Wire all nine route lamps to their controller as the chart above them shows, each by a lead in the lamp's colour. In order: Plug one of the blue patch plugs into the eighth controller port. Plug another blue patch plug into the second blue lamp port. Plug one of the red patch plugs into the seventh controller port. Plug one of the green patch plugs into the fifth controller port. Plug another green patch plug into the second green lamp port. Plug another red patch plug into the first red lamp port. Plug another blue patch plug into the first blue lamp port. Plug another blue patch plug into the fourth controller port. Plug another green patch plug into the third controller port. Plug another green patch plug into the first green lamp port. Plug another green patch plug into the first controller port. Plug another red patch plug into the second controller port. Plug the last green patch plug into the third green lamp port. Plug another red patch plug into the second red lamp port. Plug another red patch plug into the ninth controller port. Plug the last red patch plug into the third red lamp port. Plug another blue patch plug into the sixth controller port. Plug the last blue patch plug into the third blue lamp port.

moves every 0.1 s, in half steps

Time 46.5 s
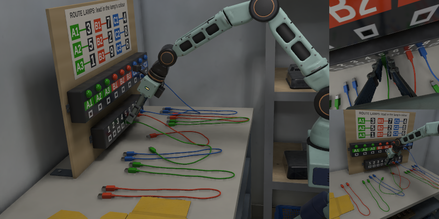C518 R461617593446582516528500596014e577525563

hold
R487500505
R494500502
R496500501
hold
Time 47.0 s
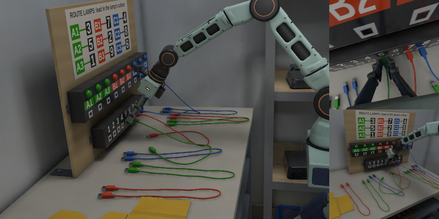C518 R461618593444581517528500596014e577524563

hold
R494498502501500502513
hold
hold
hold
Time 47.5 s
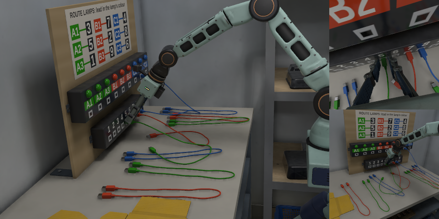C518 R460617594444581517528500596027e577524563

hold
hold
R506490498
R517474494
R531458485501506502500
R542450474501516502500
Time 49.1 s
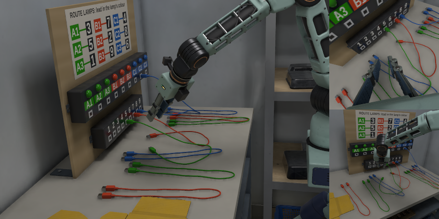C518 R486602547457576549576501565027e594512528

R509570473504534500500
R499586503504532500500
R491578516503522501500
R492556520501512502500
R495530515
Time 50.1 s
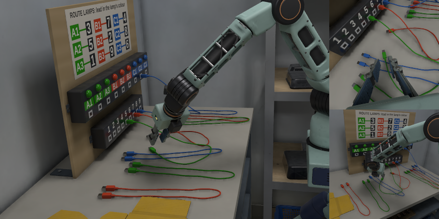C518 R485623548469574560589500545027e577521520

R481540535
R484536531500502500500
R489532528
R489526523
R494514513
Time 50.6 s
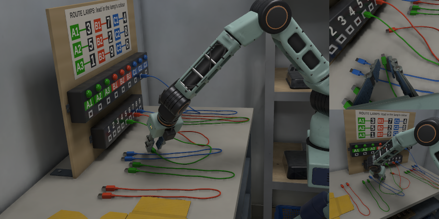C518 R481633556471574560590500544027e570527521

R499504503
hold
hold
R500500500500500500473
hold
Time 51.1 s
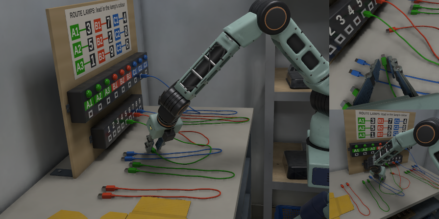C518 R481634557471574560590500544024e569527521

hold
hold
hold
hold
R500496500
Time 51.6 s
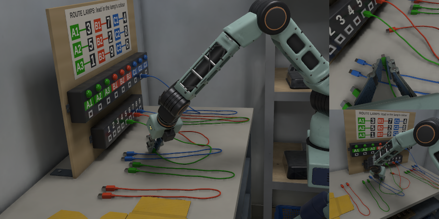C518 R481634557471574560590500544014e569527521

R501480497
R504460492500498500500
R505450490498490501500
R503446490500482500500
R503434490500474500500
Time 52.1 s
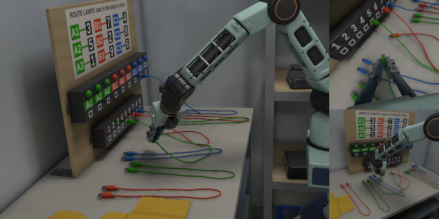C518 R481621554465574557585500553014e577521523

R503420486500468500500
R498416484500466500500
R488422479500466500500
R476428475499464498500
R464432473500464500500
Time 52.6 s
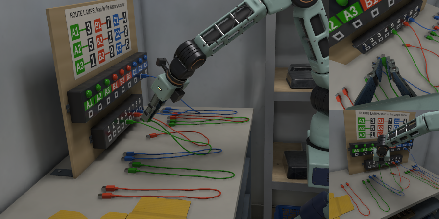C518 R478600549448574542563500578014e593512530

R450438467500464500500
R442446464500464500500
R439452467500466500500
R441458473501466502500
R442474487501470502500
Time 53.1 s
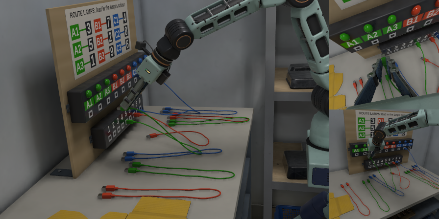C518 R463586540438574524535500594014e592512533

R444488504501478502500
R452498509500488500500
R465500509
R483498506
R495500504
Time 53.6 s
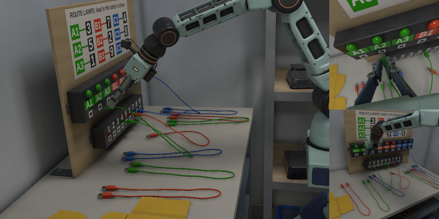C518 R453585542436574519528499596014e584516536

R500498500499500503500
R500500500
hold
hold
R492500501
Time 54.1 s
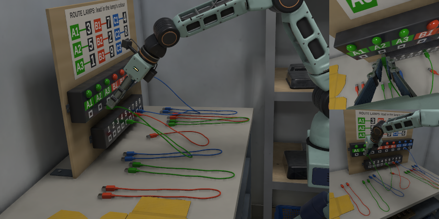C518 R453585542435574519528500596014e584516537

R484500504501500502500
R479502506
R481502507
R481498507
R477498506
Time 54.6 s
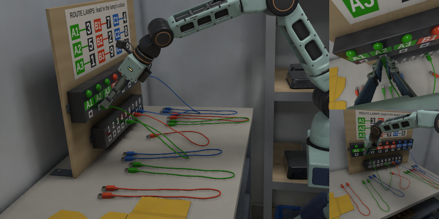C518 R449585543436574519528500596014e580518537

R475498507
R473500508501500504500
R477500508
R481500507
R489500504
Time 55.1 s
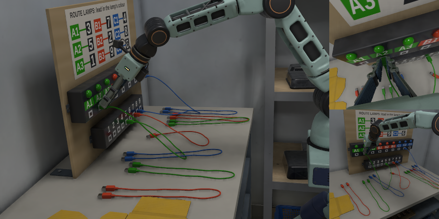C518 R447585544437575519528500596014e577519538

R496500501
R499500503
hold
hold
R498498501500500500513
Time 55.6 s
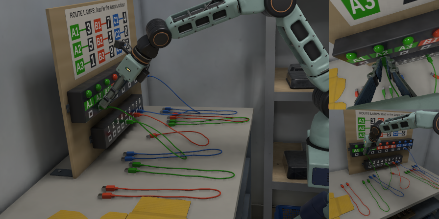C518 R447585544435574519528500596014e579518537

hold
R498500501
hold
R502498499
R515484494
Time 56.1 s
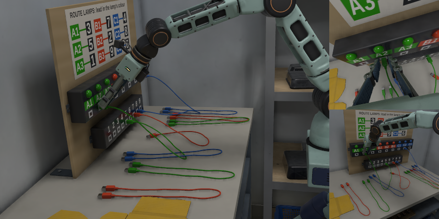C518 R447585544435574519528500596027e579518537

R531468493500498500500
R545466501499490496500
R553480517498482490500
R553512545498476488500
R548542568498474488500
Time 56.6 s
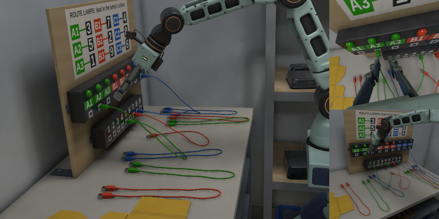C518 R459580547437577511516499599027e590513542

R547558581499476485500
R547558581499476485500
R548558578500476487500
R549558580500476487500
R549558580500474487500
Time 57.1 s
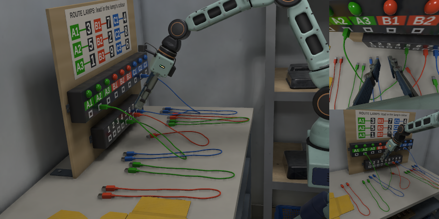C518 R473598572447585496491499600027e593514555

R549556580501474487500
R549558580501476487500
R548556578502476489500e497526563
R545554575504476488500e497528561
R541550570504478488500
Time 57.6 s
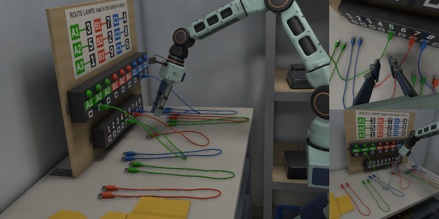C518 R486613593459590487468499595027e592520572

R523544545502486493500
R508536521501494497500
R500520506502498499500
hold
hold
hold
